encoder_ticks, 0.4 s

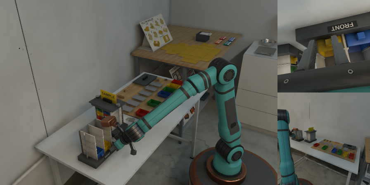R joints -33 10 112 -53 44 89, 739 293 56, 63 -25 -74, 36 93 0, 30. Base. Camera 350 1400 1045, 18 -86 -48, -98 -20 -2
1673,2157,3317,1451,2547,3055,30,0,0,2048

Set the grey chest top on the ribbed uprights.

1740,2065,3393,1493,2512,2966,65,0,0,2048
